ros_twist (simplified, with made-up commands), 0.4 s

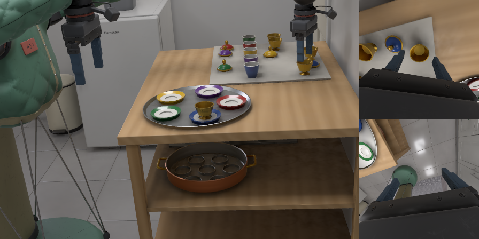R 512 -431 243, 0 0 -100, 0 -100 0, 110. L 1014 184 77, 0 0 -100, -35 -94 0, 72. Base. Camera 972 -1501 594, -21 89 -40, 98 19 -9

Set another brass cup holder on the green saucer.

right_twist: {linear: {x: 0.001, y: 0.000, z: 0.000}, angular: {x: 0.00, y: 0.00, z: 0.00}}
right_gripper: {position: 0.110}
left_twist: {linear: {x: 0.001, y: 0.000, z: -0.068}, angular: {x: 0.00, y: 0.00, z: 0.00}}
left_gripper: {position: 0.072}
cmd_vel: {linear: {x: 0.000, y: 0.000}, angular: {z: 0.000}}
